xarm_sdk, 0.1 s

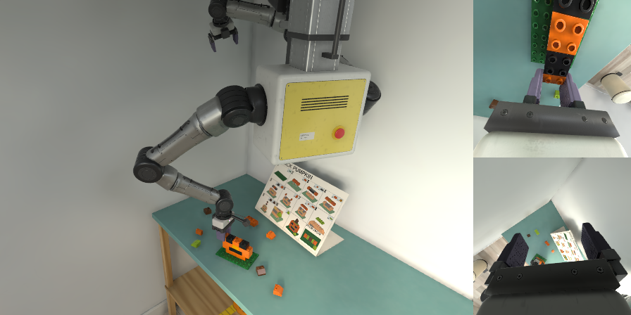R 548 118 806, 45 -27 -85, -2 -95 30, 94. L 153 234 80, 0 -1 -100, -65 76 -1, 31. Base. Camera -818 513 947, 85 -29 -44, -31 -95 2
right.set_servo_cartesian([548.3, 118.3, 806.1, 160.7, -25.9, 7.6])
right.set_gripper_position(850)
left.set_servo_cartesian([152.6, 233.8, 79.9, -179.7, -0.2, -139.5])
left.set_gripper_position(282)
base.move(0.0, 0.0, 0.0)

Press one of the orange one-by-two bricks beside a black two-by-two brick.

right.set_servo_cartesian([548.1, 118.1, 806.1, 160.6, -25.9, 7.6])
left.set_servo_cartesian([151.7, 234.0, 79.4, -180.0, -0.2, -139.5])
left.set_gripper_position(382)
base.move(-0.1, -0.1, 0.0)
